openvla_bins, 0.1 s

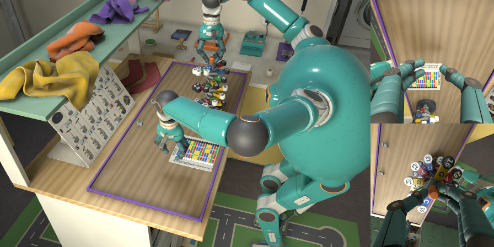R 100 -251 1235, 4 75 66, 99 -13 9, 13, tips 0 -15 144, 12 15 146, -12 16 146. L -45 99 1100, 3 69 72, -93 -24 27, 29, tips 0 23 145, 12 -23 146, -12 -22 146. Base. Camera 930, 0 -75 -66

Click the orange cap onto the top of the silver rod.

128 127 128 128 128 128 36 128 127 128 128 129 128 128 129 128 128 128 128 128 128 128 58 128 128 128 128 128 128 128 128 128 128 128 128
